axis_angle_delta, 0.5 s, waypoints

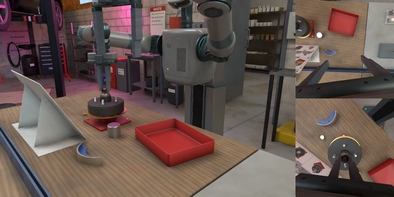R 549 -43 171, 0 0 -100, -60 80 0, 26. L 709 379 378, 0 0 -100, -24 97 0, 128. Camera 1043 963 437, -57 -77 -28, -80 60 -2

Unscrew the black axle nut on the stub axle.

right position: -0.1 0.1 0.0; rotation: -0.20 0.40 -0.89 0.2; gripper: 4.6
left position: 0.0 0.0 0.1
